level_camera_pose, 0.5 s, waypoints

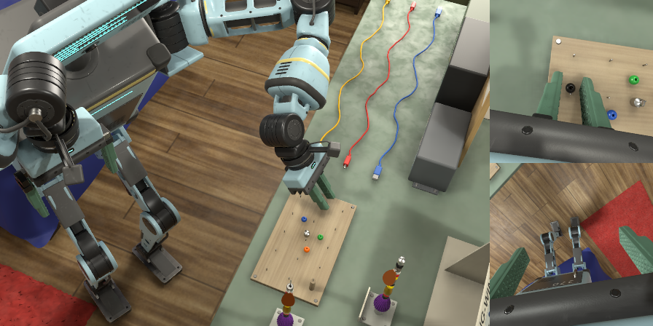R -256 735 497, 0 100 0, -75 0 -66, 110. L 175 1108 711, 50 82 -29, -49 0 -87, 23. Base. Camera 1142, 0 81 59, 100 1 0
R436684374500600500425500434110 L544777428550582471451500413023 B500500500

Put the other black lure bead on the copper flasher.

L544779428
